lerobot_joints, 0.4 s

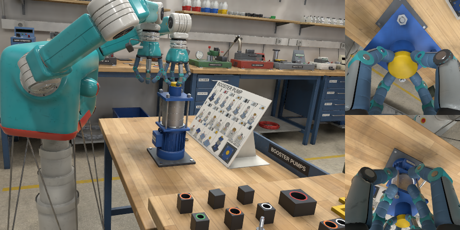R joints 119 60 -78 112 124 -91 -12, 359 -138 326, 0 1 -100, -1 100 1, 26, tips 0 -19 123, 20 0 123, 0 20 123, -19 0 123. L joints 118 23 -78 67 -66 95 88, 460 -31 302, 1 -1 -100, 95 30 0, 34, tips 0 24 122, 23 0 121, 0 -23 121, -24 0 121. Torso joints 349. Base. Camera 387 -1174 498, 6 96 -27, 100 -4 7
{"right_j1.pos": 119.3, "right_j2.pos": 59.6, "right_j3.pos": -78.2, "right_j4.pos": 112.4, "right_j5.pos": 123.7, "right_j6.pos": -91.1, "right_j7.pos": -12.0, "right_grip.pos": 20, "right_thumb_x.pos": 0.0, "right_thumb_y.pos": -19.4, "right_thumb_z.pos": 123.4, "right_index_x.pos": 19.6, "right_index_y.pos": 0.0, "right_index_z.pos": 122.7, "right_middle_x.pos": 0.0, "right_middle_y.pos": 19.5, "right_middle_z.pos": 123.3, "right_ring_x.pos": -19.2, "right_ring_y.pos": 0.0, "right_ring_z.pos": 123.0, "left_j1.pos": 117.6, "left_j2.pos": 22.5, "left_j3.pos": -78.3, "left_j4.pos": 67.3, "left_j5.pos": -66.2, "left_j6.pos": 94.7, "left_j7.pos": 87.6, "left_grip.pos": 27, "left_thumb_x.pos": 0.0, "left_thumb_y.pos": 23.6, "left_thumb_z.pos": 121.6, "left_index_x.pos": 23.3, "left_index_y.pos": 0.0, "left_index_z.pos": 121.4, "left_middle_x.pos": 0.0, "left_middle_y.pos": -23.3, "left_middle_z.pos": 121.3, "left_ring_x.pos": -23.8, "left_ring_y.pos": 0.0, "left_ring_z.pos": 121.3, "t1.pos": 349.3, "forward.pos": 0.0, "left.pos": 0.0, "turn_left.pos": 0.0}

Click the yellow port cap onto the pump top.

{"right_j1.pos": 119.3, "right_j2.pos": 59.6, "right_j3.pos": -78.2, "right_j4.pos": 112.5, "right_j5.pos": 123.7, "right_j6.pos": -91.1, "right_j7.pos": -12.0, "right_grip.pos": 20, "right_thumb_x.pos": 0.0, "right_thumb_y.pos": -19.4, "right_thumb_z.pos": 123.4, "right_index_x.pos": 19.4, "right_index_y.pos": 0.0, "right_index_z.pos": 122.4, "right_middle_x.pos": 0.0, "right_middle_y.pos": 19.4, "right_middle_z.pos": 123.3, "right_ring_x.pos": -18.6, "right_ring_y.pos": 0.0, "right_ring_z.pos": 122.4, "left_j1.pos": 117.7, "left_j2.pos": 22.4, "left_j3.pos": -78.2, "left_j4.pos": 66.7, "left_j5.pos": -65.8, "left_j6.pos": 95.2, "left_j7.pos": 87.2, "left_grip.pos": 15, "left_thumb_x.pos": 0.0, "left_thumb_y.pos": 1.7, "left_thumb_z.pos": 110.3, "left_index_x.pos": -8.1, "left_index_y.pos": 0.0, "left_index_z.pos": 102.7, "left_middle_x.pos": 0.0, "left_middle_y.pos": 8.0, "left_middle_z.pos": 102.8, "left_ring_x.pos": 6.9, "left_ring_y.pos": 0.0, "left_ring_z.pos": 103.2, "t1.pos": 349.7, "forward.pos": 0.0, "left.pos": 0.0, "turn_left.pos": 0.0}
